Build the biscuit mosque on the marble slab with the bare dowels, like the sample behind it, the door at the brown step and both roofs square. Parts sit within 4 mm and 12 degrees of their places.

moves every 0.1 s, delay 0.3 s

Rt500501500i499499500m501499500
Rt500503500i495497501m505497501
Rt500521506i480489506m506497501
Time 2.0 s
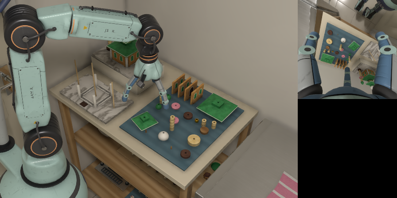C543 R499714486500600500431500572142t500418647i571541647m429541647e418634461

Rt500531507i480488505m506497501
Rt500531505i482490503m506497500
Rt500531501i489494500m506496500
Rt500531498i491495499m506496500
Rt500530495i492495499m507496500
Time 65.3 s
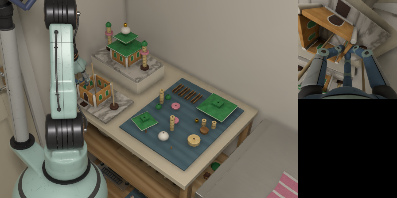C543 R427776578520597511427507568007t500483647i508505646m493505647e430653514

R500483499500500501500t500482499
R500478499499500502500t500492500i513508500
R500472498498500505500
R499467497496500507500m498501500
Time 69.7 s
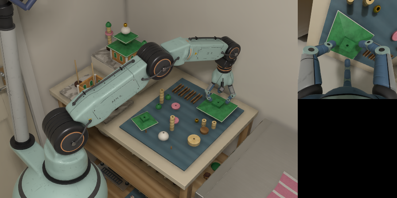C543 R576773549499600500426499567065t500459647i535520647m465520647e504693505

R500519500t500505500i496498500m504497500
R500520501t500505500i496498500m505497500
R500516501t500505500i496498500m505497500
R500508500t500505500i496498500m505498500
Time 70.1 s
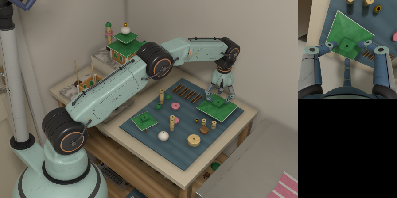C543 R576776549500600500426500567057t500463647i532518647m468518647e505694505

Rt500505500i496498500m505498500
R500500500t500505500i496498500m505497500
Rt500505500i499500500m500500499
Rt500501500i499500500m502499500
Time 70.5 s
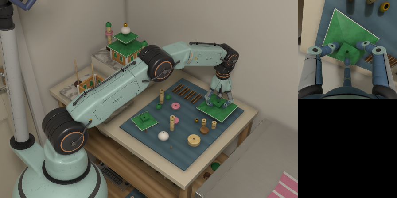C543 R576782549499600500426500567046t500469647i528516647m473516647e505696506

Rt500503499i494497498m506497498
Rt500506497i490494496m511494496
Rt500507497i489494496m511494496
hold
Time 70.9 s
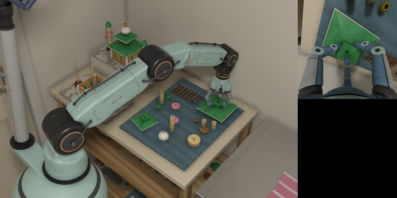C543 R576782549500600500426500567042t500473647i527515647m474515647e505696506

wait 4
R492488501
R482476501
R469469503
R459471504
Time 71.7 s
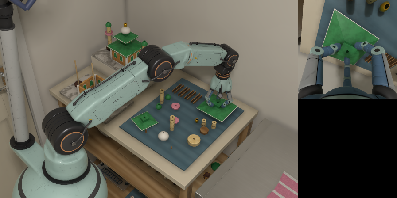C543 R576782549499600500426500567040t500474646i526514646m475514646e504694506

R454472505
R452475505
R452476505
R452477506
